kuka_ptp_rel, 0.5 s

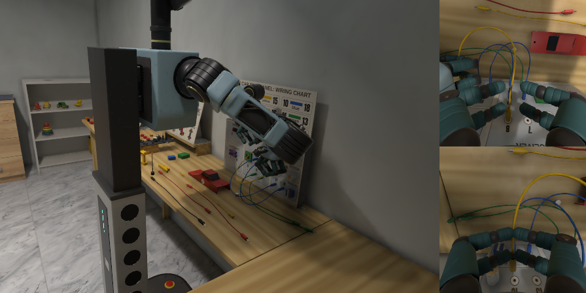R joints 44 45 -64 107 58 -90 -35, 420 -177 134, -1 0 -100, 1 100 0, 0, tips 19 -6 110, 19 8 110, -19 10 108, -19 -10 108. L joints 69 8 -79 88 67 -96 -10, 431 -45 223, 3 0 -100, -6 100 0, 19, tips 19 17 109, 19 -17 109, -19 -17 109, -19 18 109. Torso joints 757. Base. Camera -366 -887 593, 57 76 -31, 81 -59 5

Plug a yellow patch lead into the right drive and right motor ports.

R: PTP_REL {A1 0.50, A2 -1.54, A3 -0.26, A4 -3.27, A5 -0.44, A6 0.88, A7 -1.89}
L: PTP_REL {A1 -4.98, A2 9.96, A3 -1.02, A4 23.85, A5 -0.43, A6 -3.96, A7 31.80}
L: GRIP(17.9)
SET_base({forward -0.3, left 0.0, turn_left 0.00})
